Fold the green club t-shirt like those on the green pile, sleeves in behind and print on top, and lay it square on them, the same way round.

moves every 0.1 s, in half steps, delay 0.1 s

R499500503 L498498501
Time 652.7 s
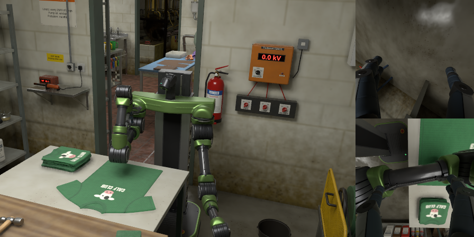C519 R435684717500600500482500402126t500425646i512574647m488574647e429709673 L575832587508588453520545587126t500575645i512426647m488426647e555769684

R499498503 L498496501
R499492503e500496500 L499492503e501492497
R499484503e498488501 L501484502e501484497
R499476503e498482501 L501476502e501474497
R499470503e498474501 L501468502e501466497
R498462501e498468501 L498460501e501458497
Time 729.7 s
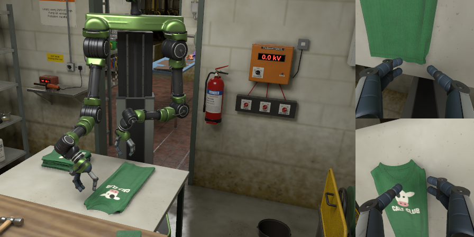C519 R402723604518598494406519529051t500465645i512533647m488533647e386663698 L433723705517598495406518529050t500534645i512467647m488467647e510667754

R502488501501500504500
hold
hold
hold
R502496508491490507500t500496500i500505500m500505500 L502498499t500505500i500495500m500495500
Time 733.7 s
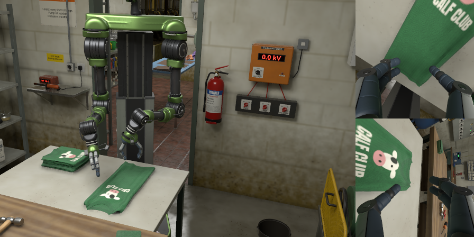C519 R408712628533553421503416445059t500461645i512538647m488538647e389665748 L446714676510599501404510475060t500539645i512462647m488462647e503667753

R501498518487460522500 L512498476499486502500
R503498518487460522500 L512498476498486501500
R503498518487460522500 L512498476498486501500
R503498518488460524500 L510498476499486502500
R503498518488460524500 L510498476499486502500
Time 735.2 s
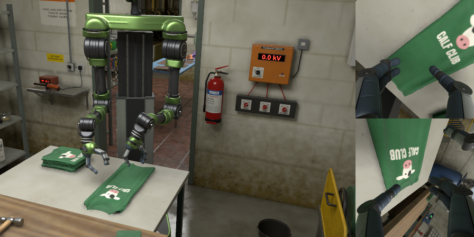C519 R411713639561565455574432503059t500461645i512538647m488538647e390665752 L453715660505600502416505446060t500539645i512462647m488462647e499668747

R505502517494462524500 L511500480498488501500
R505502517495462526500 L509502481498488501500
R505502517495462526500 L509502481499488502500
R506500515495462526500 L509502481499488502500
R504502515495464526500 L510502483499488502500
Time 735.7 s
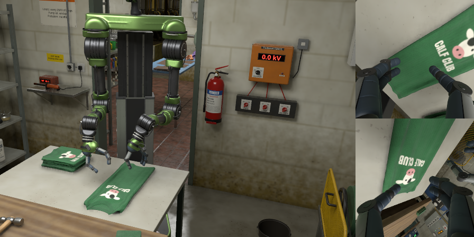C519 R412714643559575470581448529059t500461645i512538647m488538647e389665751 L455716655504600502421504439060t500539645i512462647m488462647e498668745

R506502515497464526500 L510502483498490501500
R505502517497464526500 L510502483498490501500
R507502517497464526500 L510502483499490502500
R505502517497466526500 L508502483499490502500
R507504517497466526500 L508502485499490502500
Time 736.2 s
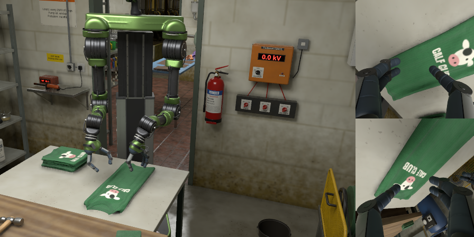C519 R413715646549585483578465552059t500461645i512538647m488538647e387665750 L457717650502600501426502432060t500539645i512462647m488462647e498668743

R506504515497466528500 L508502485498492501500
R506504515499466527500 L506502486498492501500
R506502515499468527500 L506502486498492501500
R507504517499468527500 L507502488499492502500
R507504517499468527500 L507502488499492502500
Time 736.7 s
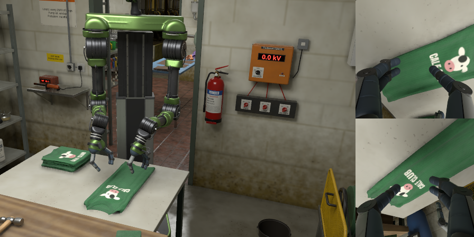C519 R413716650533594493568481571059t500461645i512538647m488538647e384665750 L459717647501600500431501428060t500539645i512462647m488462647e497667741

R507504517499468527500 L506502490
R506504515499470527500 L506502490500494500500
R506504515499470527500 L506502490500494500500
R506504515501470527500 L506500490500494500500
R506504515501470527500 L504500493
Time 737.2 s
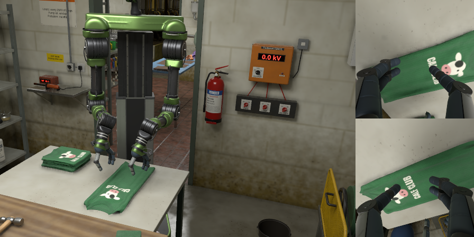C519 R414717653514599498551495586059t500461645i512538647m488538647e381665748 L460718644500600500435500424060t500539645i512462647m488462647e497667740

R506504515501474525500 L503500495500496500500
R503502512500482516500 L503500497
hold
hold
hold
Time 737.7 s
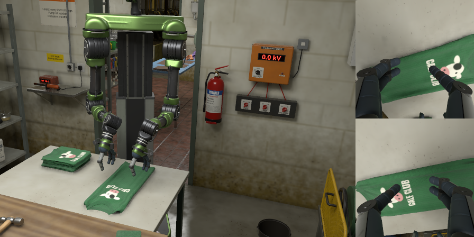C519 R415718655500600500538500592059t500461645i512538647m488538647e379665747 L461718642500600500436500423060t500539645i512462647m488462647e496667739

R501500502500500500500
R504500501 L502498501 B500499499
R510500499 L509498502501498502500 B499499497
R514498498500498500500 L515498502 B499498495
R520498497500496500500 L521500502500496500500 B498496493
R526498495500496500500 L528500502498496501500 B498495491
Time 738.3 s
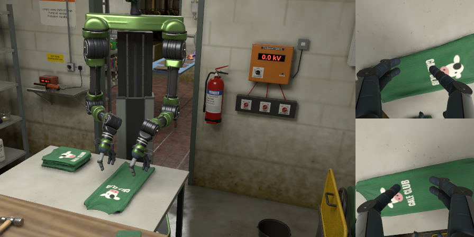C519 R415718655500600500539500592059t500461645i512538647m488538647e379665747 L461718642499600501436500423060t500539645i512462647m488462647e496667739

R531500493500494500500 L534500501499494498500 B497494489
R537500491500494500500 L540498501500494500500 B496494487
R543500491500492500500 L546498500500494500500 B496493485
R547498489500492500500 L551498503500492500500 B496492483
R553498489500492500500 L556500503500492500500 B495491482
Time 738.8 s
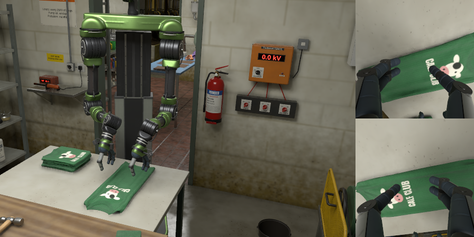C519 R414718655500600500538500592059t500461645i512538647m488538647e377666746 L460718642499600500436500423060t500539645i512462647m488462647e493667739

R556498485499492498500 L559500501499490498500 B494490481
R560500485499490498500 L564498500499490498500 B494490480
R563498485500490500500 L567498502499490498500 B495489478
R567500484500490500500 L571498500500490500500 B494489477
R570498482500490500500 L574500500500488500500 B494488476
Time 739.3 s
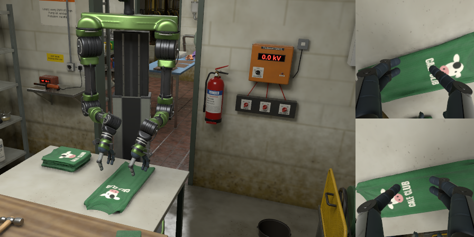C519 R414718655500600500539500592059t500461645i512538647m488538647e374667744 L459718643500600500436500423060t500539645i512462647m488462647e487668741

R571498482499488498500 L576500500500488500500 B493488476
R571498483499488498500 L578498502499488498500 B493488476
R574498482499488498500 L579498502499488498500 B493488475
R574498483500488500500 L580498503499488498500 B494488475
R574498482500488500500 L577500500500488500500 B494488475
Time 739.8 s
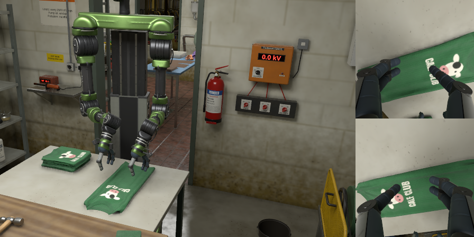C519 R414718655500600500539500592059t500461645i512538647m488538647e372667743 L459718643499600500436500423060t500539645i512462647m488462647e480668742

R572500481500488500500 L575500500500490500500 B493488476
R571500483500488500500 L576500500500490500500 B493488476
R568498485499488498500 L573498501500490500500 B494488477
R566498485499490498500 L569498502499488498500 B494489478
R563498483499490498500 L567498500501490497500 B494490479
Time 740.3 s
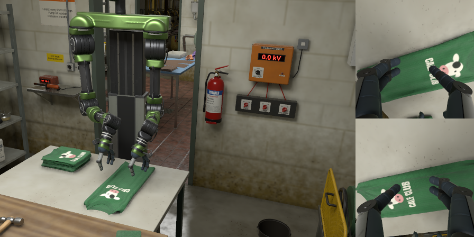C519 R414718655500600500539500592059t500461645i512538647m488538647e371666743 L459718642499600500436499423060t500539645i512462647m488462647e471668742

R559498484500490500500 L563498501501490497500 B495490480
R557498487500490500500 L560498500500492500500 B495491481
R552500487502492499500 L554500501500492500500 B495491483
R546500489502494499500 L550498501500492500500 B496492484
R541498492499494498500 L544498502499492498500 B497493486
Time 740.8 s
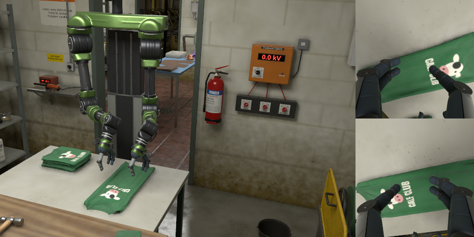C519 R414718655500600500539500592059t500461645i512538647m488538647e372664743 L460718642499600500436500423060t500539645i512462647m488462647e464668742

R534498492499494498500 L538498501499494498500 B497494488
R529498492499494498500 L533500500500496500500 B497495490
R525498496500496500500 L527498502500496500500 B498496492
R519498498 L520498502 B498497494
R513498497500498500500 L513498503 B499498496
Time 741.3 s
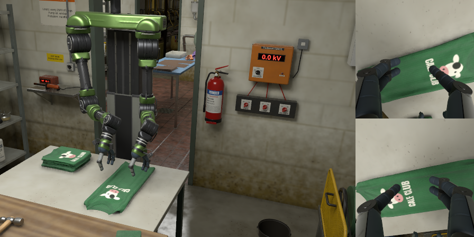C519 R414718655500600500539500592059t500461645i512538647m488538647e372662743 L460718642499600500436499423060t500539645i512462647m488462647e460668741

hold
hold
hold
R500498503
hold
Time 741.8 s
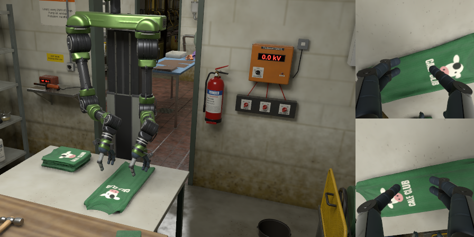C519 R415718655500600500538500592059t500461645i512538647m488538647e372662742 L460718642499600500436500423060t500539645i512462647m488462647e460668741

L500498503
hold
hold
L498498501
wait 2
R501502502 L495500504500498500500
R504506502500498500500 L493502504500494500500
R508510501 L488504505500492500500
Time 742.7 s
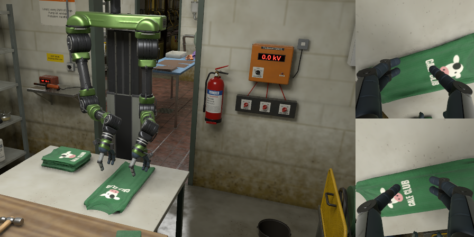C519 R415718655500600500538500592059t500461645i512538647m488538647e372662742 L460718642499600500436500423060t500539645i512462647m488462647e460668741

R510512499500496500500 L487506506500490500500
R510516499 L484510506500488500500
R512518498500496500500 L484512506500486500500
R512520498499496498500 L484516506499484498500
R512522498499496498500 L484518506499484498500
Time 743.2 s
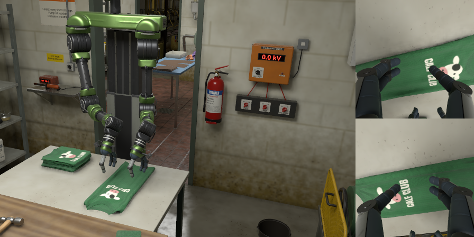C519 R417721654500600501536499593059t500461645i512538647m488538647e373661741 L458720643499600500442500418060t500539645i512462647m488462647e460668743

R510524499500496500500 L484520506499484498500
R510524499500494500500 L484522506500484500500
R510526499500494500500 L484524506500482500500
R508526501 L485526504500482500500
R506526501497496500500 L488526505498482501500
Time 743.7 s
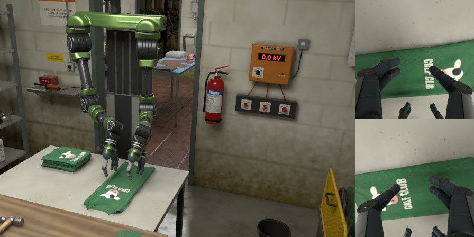C519 R420727654500600501533499595059t500461645i512538647m488538647e375660740 L454725643500600500453500412060t500539645i512462647m488462647e460667745

R504526502498494501500 L491526505498482501500
R501526502 L494526502499482498500
R501524502500496500500 L494528502499484498500
R500524503 L497528503499488498500
R498522501 L500526503500492500500
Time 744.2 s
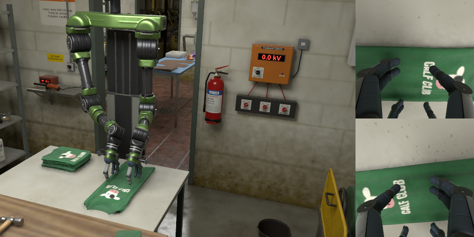C519 R421733653499600500529500596059t500461645i512538647m488538647e376659738 L453731644500600500466500406060t500539645i512462647m488462647e460667747

R498520501 L500524503
R498518501 L498524501
R500514503 L498522501
R500512503 L498516501
L500510503
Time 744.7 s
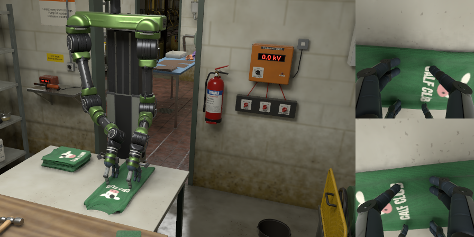C519 R421738653500600500529500596059t500461645i512538647m488538647e377659737 L453737644500600500469500405060t500539645i512462647m488462647e460667746

R498502501
hold
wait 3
L497498503
R497498503
R495498504 L497496503
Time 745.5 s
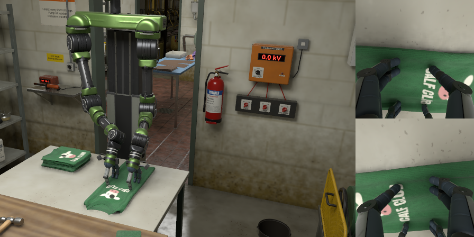C519 R421739653500600500529500596059t500461645i512538647m488538647e377659737 L453739644500600500469500405060t500539645i512462647m488462647e460667746

hold
hold
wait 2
R500502503 L500502503
R500506503 L500504503
R498508501 L500504503
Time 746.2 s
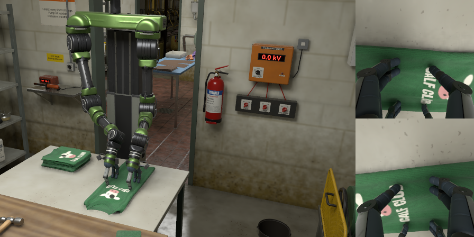C519 R420739654500600500529500596059t500461645i512538647m488538647e377659737 L452739644500600500469500405060t500539645i512462647m488462647e460667746

R498508501 L498504501
R498508501 L498504501
R500506503 L498506501
R500506503
L498504501
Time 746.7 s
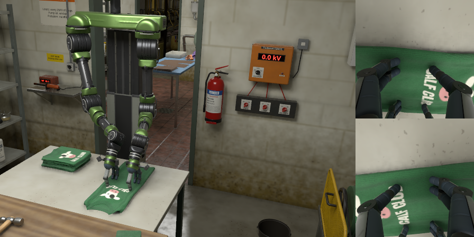C519 R421741653500600500529500596060t500461645i512538647m488538647e377659737 L452740644500600500469500405060t500539645i512462647m488462647e460667746

L498504501
R498504501t500499500 L498506501
Ri500501500 L500506503
hold
R498504504
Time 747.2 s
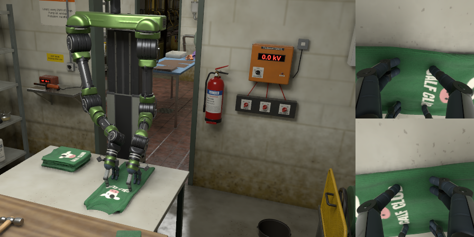C519 R421741653500600500529500596060t500461645i512538646m488538646e377658736 L452741644500600500469500405060t500539645i512462646m488462647e460667745

hold
Rt500499501
hold
Ri500501501
hold
Rt500504500i500496500m500496500 Lt500496500i500504500m500504500
Rt500505500i500495500m500495500 Lt500495500i500505500m500505500
R500506503 L498504501
Rt500505499i500495500m500495500 Lt500495500i500505500m500505500
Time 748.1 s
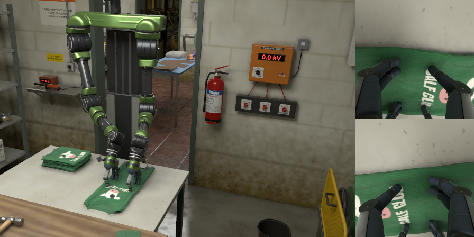C519 R421741653500600500529500596055t500464646i512535647m488536646e377658737 L452741644500600500469500405054t500536645i512464646m488464646e460667745

Rt500505499i500495500m500495500 Lt500495500i500505500m500505500
Rt500505500i500495500m500495500 Lt500495500i500505500m500505500
Rt500505500i500495500m500495500 Lt500495500i500505500m500505500
Rt500504500i500495500m500495500 L500506503t500495500i500505500m500505500
Rt500505500i500495500m500495500 Lt500495500i500505500m500505500
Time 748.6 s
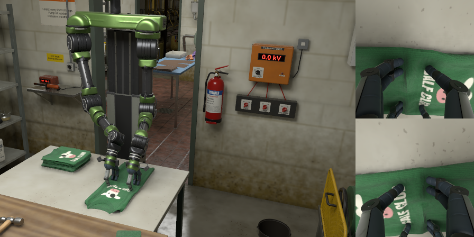C519 R421741653500600500529500596045t500469645i512531646m488531646e377658736 L452741644500600500469500405044t500530646i512469646m488470646e460667745

Rt500505500i500495500m500495500 L498504504t500495500i500505500m500505500
Rt500505500i500495500m500495500 Lt500495500m500505500
R497506503t500505500i500495500m500495500 Lt500495500i500505500m500505500
Rt500505500i500495500m500496500 Lt500495500m500504500
Rt500505500i500496500m500496500 Lt500495500i500504500m500504500
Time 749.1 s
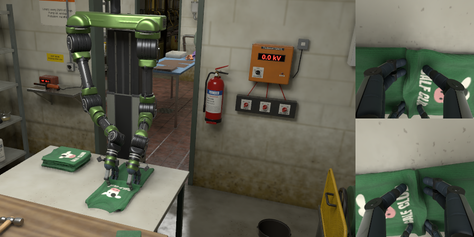C519 R421741653500600500529500596033t500475645i512525646m488525646e377658736 L452741644500600500469500405032t500524646i512475646m488475646e460667745

Rt500504500i500496500m500496500 L501506504t500495500i500504500m500504500
Rt500505500i500496500m500496500 Lt500495500i500504500m500504500
Ri500496500m500496500 L501504504t500495500i500504500m500504500
Rt500504500i500496500m500496500 Lt500495500i500504500m500504500
Rt500504500i500496500m500496500 Lt500495500i500504501m500504501
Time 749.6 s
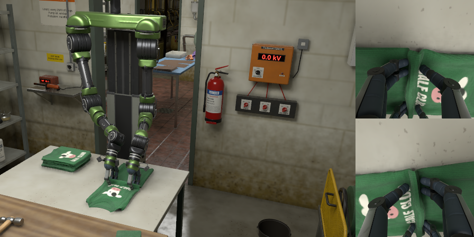C519 R421741653500600500529500596022t500481645i512520646m488520646e377658736 L452741644500600500469500405021t500518646i512480646m488480646e460667745

Rt500504500i500496500m500496500 L498506504t500495500i500504501m500504501
Rt500504500i500496500 Lt500495500i500504500m500505500
Rt500504500i500496500m500496500 Lt500494500i500506500m500506500
Rt500504500 L501506504t500494500m500506500
Rt500504500i500496500m500496500 L501504504t500499500i500505500m500506500
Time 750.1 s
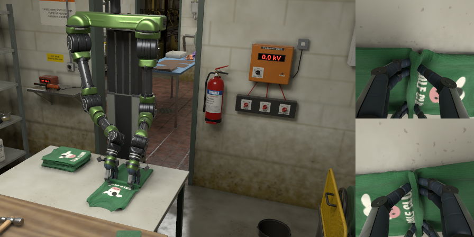C519 R421741653500600500529500596013t500485645i512515646m488515646e377658736 L452741644500600499469500405011t500513646i512484647m488485647e460667745

Rt500505500 Lt500500499i500506499m500507499
Rt500503500i500496500m500496500 Li500507499m500507499
R497508505t500499500i500495500m500496500 Lm500507499
Rm500495500 Li500506499m500507499
R497506505i500495500m500495500 Li500506499m500502499
Rt500501500i500494500m500495500 L498506501
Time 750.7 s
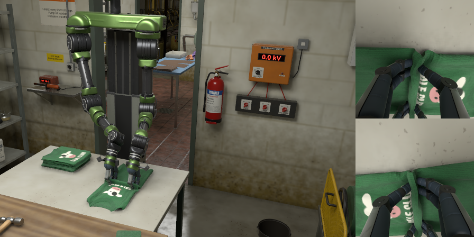C519 R421741653500600500529500596009t500486646i512512647m488512647e377658736 L452741644500600500469500405008t500515646i512490647m488490648e460667745

Rm500494500 Li500506499
Ri500493499m500494499 Li500504499
R497508503i500498499m500493499 Lt500489496i500508497m500509497
Rt500503499i500497499m500497499 Lt500480491i500514493m500516493
Rt500512495i500491496m500491496 L500504503t500474486i500520490m500521490
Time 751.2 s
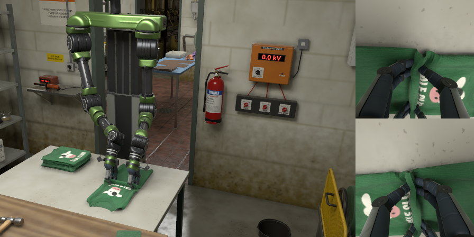C519 R421741654500600500529500596007t500485646i512508648m488508648e377658737 L452741644500600500469500405006t500514646i512492647m488490647e460667745

R497506503t500521490i500483492m500484492 L500504503i500520490
Rt500527485i500478489m500479489
Rt500526486 L500506503
Ri500480490
R498506504
hold
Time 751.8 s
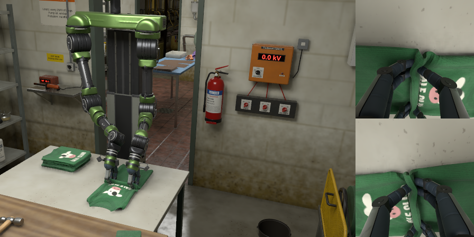C519 R421741653500600500529500596003t500487645i512507646m488507647e377658736 L452741644500600500469500405003t500512645i512492646m488492646e460667745

L500504503
R497508503
hold
R497506503 L500506503
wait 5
L500504503
hold
hold
L500506503
hold
hold
hold
R498500504 L500500503
R498494504 L500492503
R498486504 L500486503
R498478504 L500478503
R498470504499500498500 L498470504
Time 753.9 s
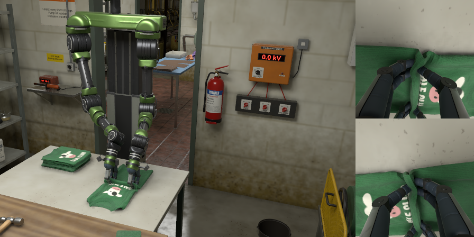C519 R421740653500600500529500596003t500487645i512507646m488507646e377659737 L452740644500600500469500405003t500512645i512492647m488492646e460668745

R497466503 L498466504501500502500
R498464501 L500464503
R498462501 L500462503500502503500
R498460501 L500458500
R498458501 L498456501
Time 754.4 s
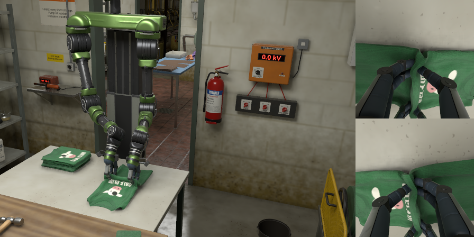C519 R421733654501600500529500596003t500487645i512507646m488507646e375660739 L452733644499600500469500405003t500512645i512492647m488492646e460667746

R498454501499500498500 L498454501501500502500
R500452503 L498452501
R498452504500500497500 L500452503501500502500
R498452504 L500450503501502502500
R497450503 L500450503
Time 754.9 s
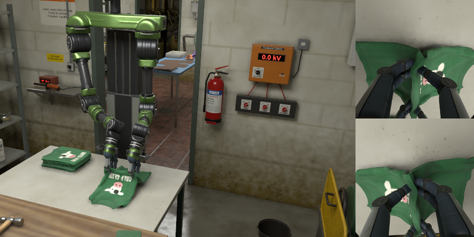C519 R421723654502600499529500596003t500487645i512507646m488507646e374661741 L452724644498600501468500405003t500512645i512492646m488492646e460667747

R498450501 L498448501500502503500
R498448501499500498500 L498448501
R498448501 L498448501500500503500
R498448501 L500448503501500502500
R498450501 L500448503
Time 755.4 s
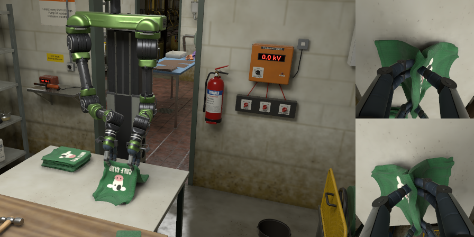C519 R421712654503600499529500596003t500487645i512507646m488507646e374661741 L452713644496600501467499405003t500512645i512492647m488492646e460667746

R500450503 L501450502501502502500
R500452503499500498500 L501452502
R500454503 L498454501
R497456503 L498454501501500502500
R497456503 L497456503
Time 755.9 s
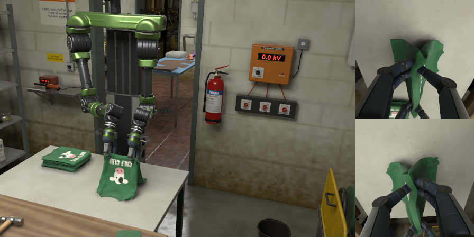C519 R421702653503600499529500596003t500487645i512507646m488507646e374661740 L453702644495600502467500406003t500512645i512492646m488492646e460668744

R497458503502500499500 L500458503501500502500
R500460503 L500462503500502503500
R500464503 L500464503
R500468503499500498500 L498468501
R498472501 L497470503501500502500
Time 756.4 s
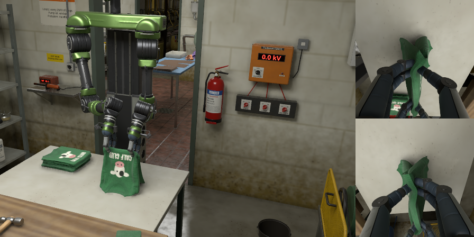C519 R421693654504600499529499596003t500487645i512507646m488507646e375660739 L453693644493600502466500406003t500512645i512492646m488492646e460668741

R497476503 L497474503
R498478501 L498478504
L500486503
R500492503
hold
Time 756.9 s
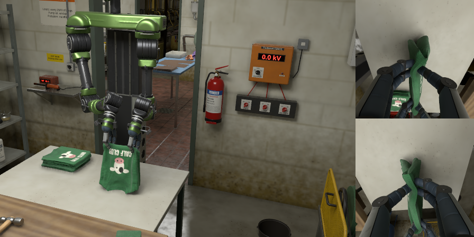C519 R421688653505600499529500596003t500487645i512507646m488507646e376659738 L453688644492600503466500406003t500512645i512492646m488492646e460668738

hold
hold
hold
hold
hold
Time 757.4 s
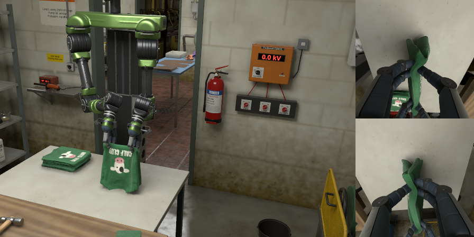C519 R421688653505600499529500596003t500487645i512507646m488507646e376659738 L453688644492600503466500406003t500512645i512492646m488492646e460668738

hold
R497494503 L498494501
R497484503e500484500 L498482501e499484498
R497466503e500466500 L498464501e500466500
R500448503e500450500 L498446504e500450500
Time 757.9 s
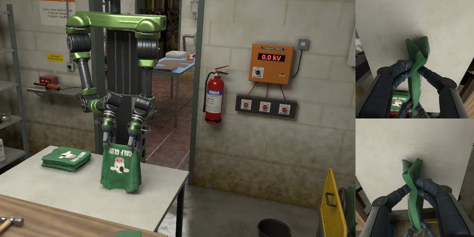C519 R420687653505600499529500596003t500487645i512507646m488507646e376659738 L453687644492600503466500406003t500512645i512492646m488492646e460667738

R500436503e502446499 L498436504e499446496
R500436503e502446496 L498436504e501448494
R498440504e500448497 L498440501e501450494
R497446503e500450500 L498446501e500450497
R497448503e500450500 L500448503e500450500
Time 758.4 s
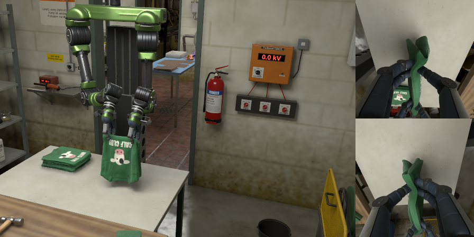C519 R421675653505600499529500596003t500487645i512507646m488507646e376648738 L453675644492600503466500406003t500512645i512492646m488492646e460656737

R498450501e500450500 L498450504e500450500
R500458503e498452501 L498458504e501450504
R500472503e497462503 L498472504e499460506
hold
hold
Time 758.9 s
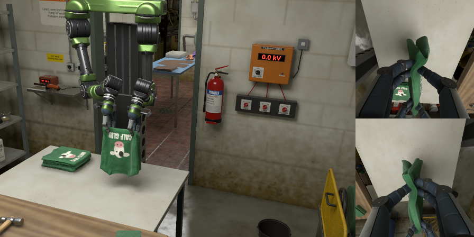C519 R421665653505600499529500596003t500487645i512507646m488507646e376637738 L453665644492600503466500406003t500512645i512492646m488492646e460645738

L498498501
hold
hold
hold
hold
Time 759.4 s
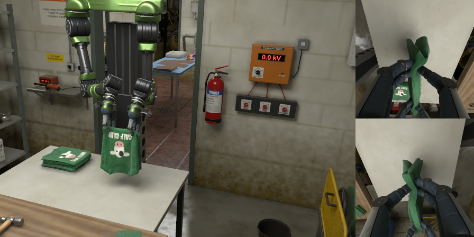C519 R421665653505600499529500596003t500487645i512507646m488507646e376636738 L453665644492600503466500406003t500512645i512492646m488492646e460644738

hold
R498498504
hold
hold
hold
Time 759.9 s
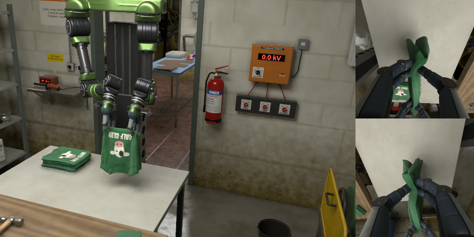C519 R421665653505600499529500596003t500487645i512507646m488507646e376636738 L453665644492600503466500406003t500512645i512492646m488492646e460644738

hold
hold
hold
hold
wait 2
B500502498
